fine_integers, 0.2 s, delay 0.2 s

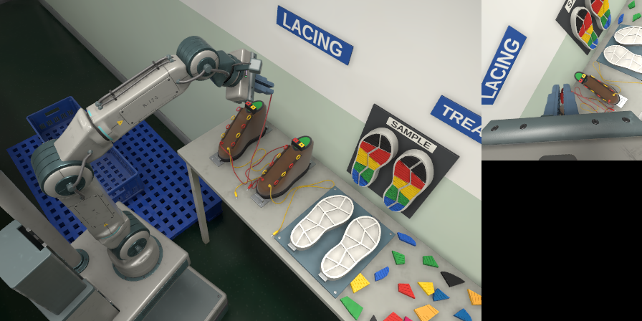R 477 -202 461, 68 -35 -64, -72 -44 -53, 6. Camera -97 -545 1034, 49 36 -79, 59 -80 0
47718,-20163,46088,-22298,15875,-12620,570

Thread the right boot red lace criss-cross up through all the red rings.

48213,-17543,34289,-19512,19076,-9644,24
